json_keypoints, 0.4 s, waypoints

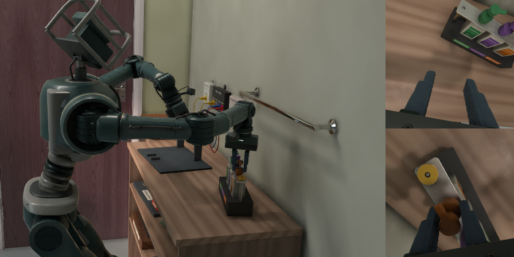R 569 -106 159, -1 0 -100, -88 47 1, 27. L 433 95 241, 44 -16 -89, -1 -99 17, 40. Base. Camera -46 -1569 689, 28 93 -24, 96 -27 5
{"right": {"points": [570.1, -105.7, 279.0, 590.1, -117.0, 158.8, 548.2, -94.6, 159.1]}, "left": {"points": [380.4, 114.2, 346.8, 432.6, 65.9, 245.7, 433.1, 124.9, 235.5]}, "base": [0.0, 0.0, 0.000]}

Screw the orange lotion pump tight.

{"right": {"points": [570.6, -105.4, 277.4, 605.1, -125.3, 156.9, 532.0, -87.1, 157.9]}, "left": {"points": [380.6, 114.1, 346.7, 432.8, 65.8, 245.5, 433.3, 124.8, 235.3]}, "base": [-0.1, 0.1, 0.000]}
